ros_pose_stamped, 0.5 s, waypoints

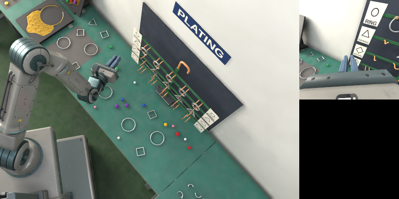R 412 -454 189, 71 -67 -22, -60 -74 31, 8. Base. Camera -181 -359 1485, 28 -15 -95, -21 -97 9
pose: {position: {x: 0.4118, y: -0.4544, z: 0.1887}, orientation: {x: 0.762, y: -0.167, z: 0.538, w: 0.319}}
gripper: {position: 0.0082}
base: {forward: 0.0000, left: 0.0000, turn_left: 0.000}

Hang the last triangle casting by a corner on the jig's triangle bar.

pose: {position: {x: 0.6011, y: -0.3962, z: 0.1289}, orientation: {x: 0.862, y: -0.290, z: 0.392, w: 0.142}}
gripper: {position: 0.0091}
base: {forward: -0.0001, left: 0.0000, turn_left: 0.000}
